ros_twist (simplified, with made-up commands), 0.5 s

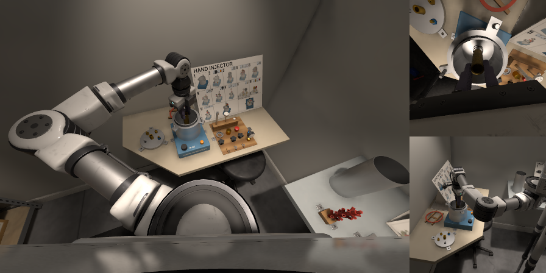R 688 79 169, 0 0 -100, 79 -61 0, 24. Base. Head -1 55. Camera 242 -1 624, 57 -1 -82, -2 -100 0

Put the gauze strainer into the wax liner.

twist: {linear: {x: 0.000, y: 0.000, z: -0.017}, angular: {x: -0.02, y: 0.00, z: -0.02}}
gripper: {position: 0.000}
cmd_vel: {linear: {x: 0.000, y: 0.000}, angular: {z: 0.000}}
head: {pan: 0.00, tilt: 0.00}
